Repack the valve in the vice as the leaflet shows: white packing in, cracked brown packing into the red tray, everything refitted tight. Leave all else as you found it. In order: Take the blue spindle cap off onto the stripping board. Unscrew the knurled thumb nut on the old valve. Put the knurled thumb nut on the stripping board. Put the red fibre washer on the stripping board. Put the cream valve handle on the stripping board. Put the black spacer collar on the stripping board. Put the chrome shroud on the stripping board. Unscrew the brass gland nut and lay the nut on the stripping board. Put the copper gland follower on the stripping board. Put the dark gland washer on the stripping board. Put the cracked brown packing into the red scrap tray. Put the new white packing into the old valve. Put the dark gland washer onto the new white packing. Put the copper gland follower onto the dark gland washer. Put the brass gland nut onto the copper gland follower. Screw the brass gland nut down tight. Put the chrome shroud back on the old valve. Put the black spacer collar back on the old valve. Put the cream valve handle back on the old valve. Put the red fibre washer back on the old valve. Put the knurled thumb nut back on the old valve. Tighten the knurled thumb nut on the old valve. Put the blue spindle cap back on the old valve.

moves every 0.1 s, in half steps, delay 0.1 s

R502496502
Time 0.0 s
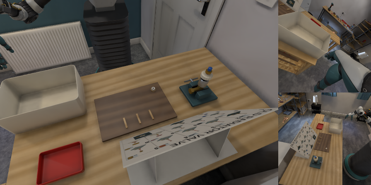C552 R351609386500600500521500402096t515488623i521606624m504606625r487607622l472604602e335598480

R502488502
R502472504498500500500e504484500
R500452504e508468500
R500438504e514460495
R502444504e520464491
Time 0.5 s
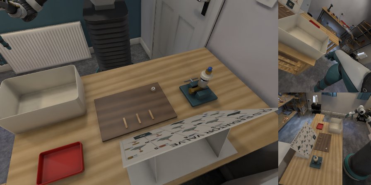C552 R351603386500600499521499402096t515488623i521606624m504606625r487607622l472604602e335595480

R504450502e520466491
R502456500e518466493
R502468500e516468497
R502486502502500500500e510480502
hold
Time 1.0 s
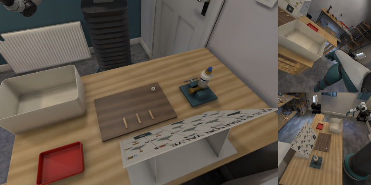C552 R351593386500600500521500402096t515488623i521606624m504606625r487607622l472604602e340587478

hold
hold
hold
hold
B502502503
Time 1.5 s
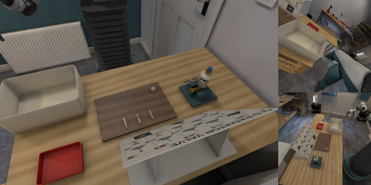C552 R351594386500600500521500402096t515488623i521606624m504606625r487607622l472604602e341586478

B507507512
R504496500 B513515525
B520523539
R510496496500500502500 B527531551
B532537561
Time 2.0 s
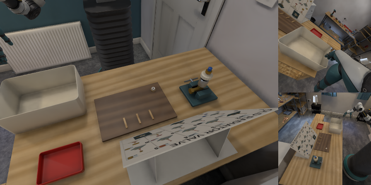C552 R372593375501600500529500404096t515488623i521606624m504606625r487607622l472604602e352586468

R504498498 B536543569
B539546574
B540548578
B540548579
B539548578
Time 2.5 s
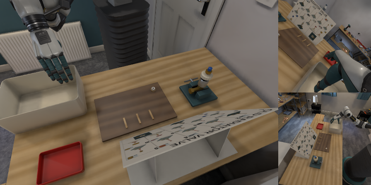C552 R444594349500600500553500415096t515488623i521606624m504606625r487607622l472604602e398586436

B537545573
B534540566
B530534557
B524528546
B517520533
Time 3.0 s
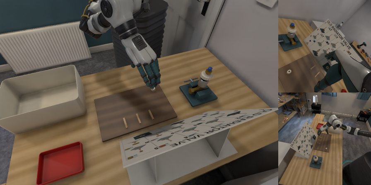C552 R514593344500600500571500430096t515488623i521606624m504606625r487607622l472604602e450585416

B510511520
hold
hold
hold
hold
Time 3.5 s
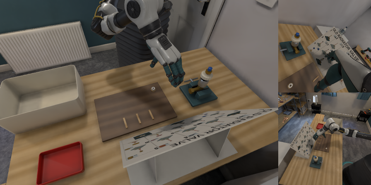C552 R528593345500600500575500433096t515488623i521606624m504606625r487607622l472604602e465585413

hold
hold
hold
hold
hold
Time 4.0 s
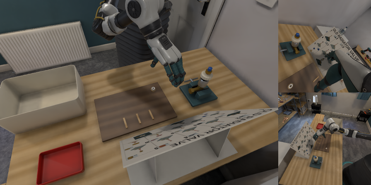C552 R528593345500600500575500433096t515488623i521606624m504606625r487607622l472604602e466586413

Ri499500500m500496500
R502496504i497500500m500476497r500484501l500495502
Ri496500500m501450480r500456492l502471507
Ri495500500m502446456r502439465l506443491
Rm502467457r503454448l507443463
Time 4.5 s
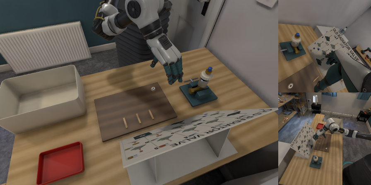C552 R528593345500600500575500433082t515488623i518605624m505565613r487573618l473584608e466586413

Rm501489475l504469455
Rm500498493l501493468
Rm500499495l500500490
Rr500501496l501500496
Rr500501496
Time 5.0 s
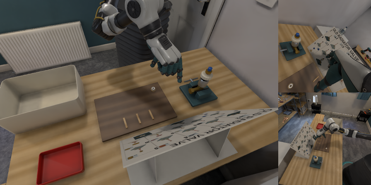C552 R528593345500600500575500433072t515488623i515605624m506544576r490539570l479538562e466586413

hold
hold
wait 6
R510498506500506500500t500510501i500484501
R520500509500510500500t500512501i500483498
R530500513500508500500t500513501i500486495
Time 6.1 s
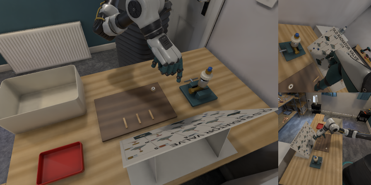C552 R529594345500600500573500432061t515494624i515595625m506544574r490540566l479539560e467586413

R537500515498506500500t500510496i501487483
R543502518498512500500t500511490i501488486
R549504520498524500500t500512483i501490490
R557506524498534498500t501510486i501491498
R563508526498536500500t501511492i501495500
